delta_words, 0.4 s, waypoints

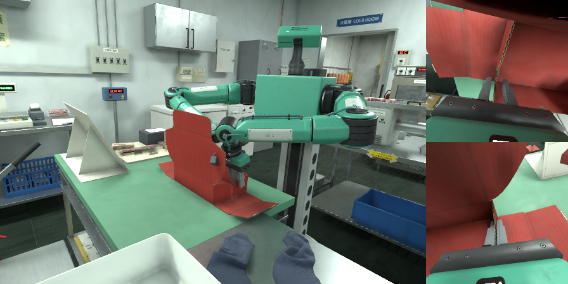R -107 383 988, -61 63 -49, -63 1 78, 2. L 104 371 840, 23 95 19, -63 0 78, 25. Base. Camera 427, 1 26 97, 100 -4 0

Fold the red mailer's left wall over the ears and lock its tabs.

R left 2 down 6 tipnear 1 tipleft 1 close 2 L right 1 up 44 near 7 tipnear 5 ccw 1 tipleft 11 close 25 B500500500
